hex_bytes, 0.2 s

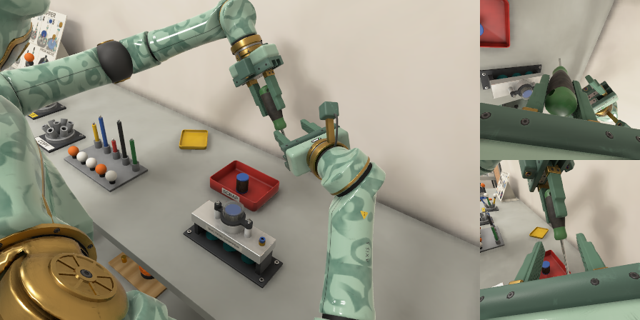R 122 342 603, -30 16 94, 90 -28 33, 50. L 86 329 680, 43 77 -47, 62 -63 -47, 33. Base. Camera 614, 3 57 82, 100 -5 0

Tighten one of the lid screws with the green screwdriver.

7E97F19287EB7E780F8B4800800800800800800FF7800800800
